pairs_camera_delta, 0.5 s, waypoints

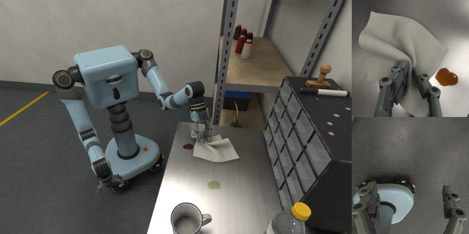R -353 389 1001, -5 70 71, -83 36 -42, 104. L 129 105 821, 22 96 19, -94 26 -24, 8. Camera 1482, -3 -79 -62

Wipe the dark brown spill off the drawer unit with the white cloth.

R: position x=+0 y=+0 z=+0 | L: position x=-58 y=+11 z=-5 rotation rx=+0.5 ry=+8.1 rz=+7.9 grip=-3
